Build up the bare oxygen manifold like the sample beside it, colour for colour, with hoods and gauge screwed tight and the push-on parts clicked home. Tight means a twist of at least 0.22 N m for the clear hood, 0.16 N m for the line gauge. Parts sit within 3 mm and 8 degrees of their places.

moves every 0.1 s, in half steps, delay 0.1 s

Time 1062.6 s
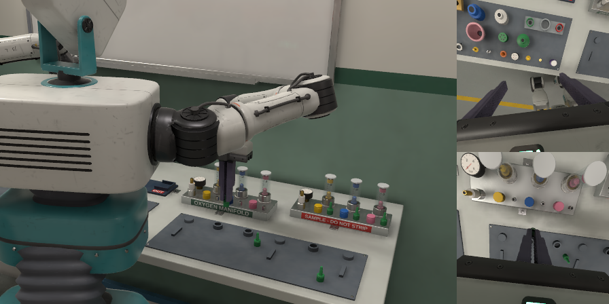C520 R502652572500600499592500462006e547563518 L398611556500600500600500491128e326557543

R476494577
R482506558e457504539
R489518537
R495524518
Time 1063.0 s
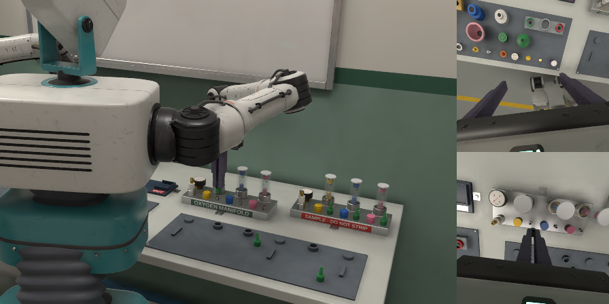C520 R496651590500600499592500462006e535564530 L398611556500600500600500491128e326557543

R498518505
hold
hold
hold
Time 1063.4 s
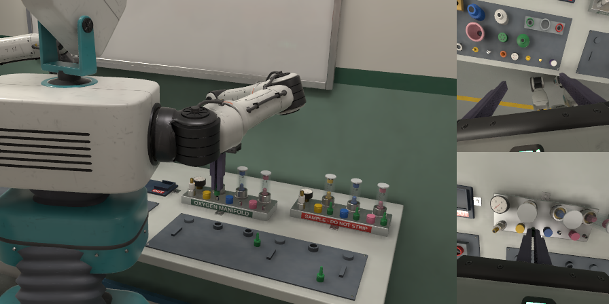C520 R495654592500600500592500462006e534566531 L398611556500600500600500491128e326557543

R502502499
R502506499
R500512500
R500516500
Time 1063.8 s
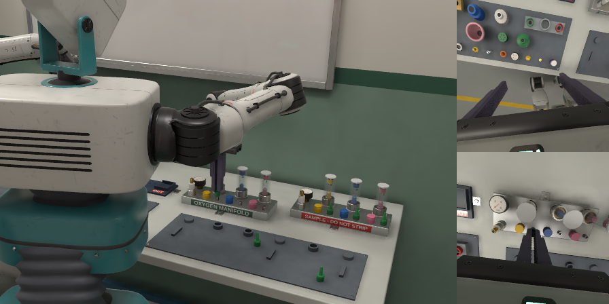C520 R495655592500600500592500462006e534566531 L398611556500600500600500491128e326557543

R500516500
R500514500
R500510500
hold
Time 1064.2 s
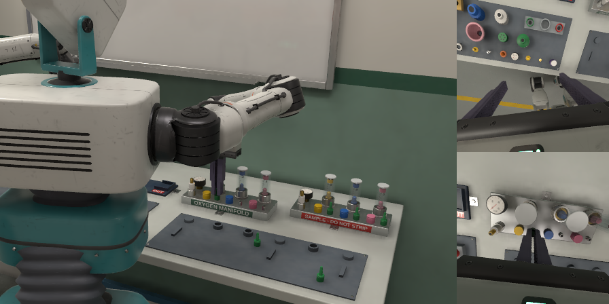C520 R495658592500600500592500462006e534567531 L398611556500600500600500491128e325557543

hold
R500512500
R500522500
R500530500
R500536500
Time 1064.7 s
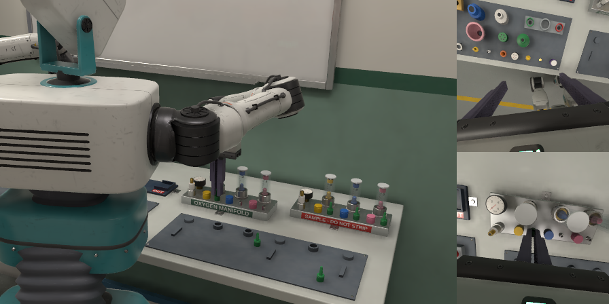C520 R495658592500600500592500462006e533568532 L398610556500600501600500491128e326557543

R500538500
hold
hold
R500524500
R500510500
